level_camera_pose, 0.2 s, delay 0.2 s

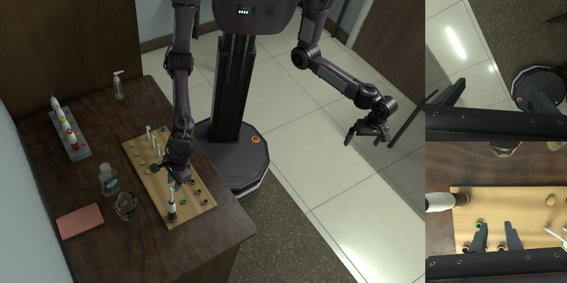R -56 1170 666, -11 99 -8, -58 -1 81, 30. L 662 1150 869, 0 100 0, -100 0 -4, 110. Base. Camera 1256, 6 80 59, 100 -7 0
R486792416489599492442499581030 L665787467500600500400500496110 B500500500

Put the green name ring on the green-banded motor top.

R496800409489599491434499575030 L665788467500600500400500496110
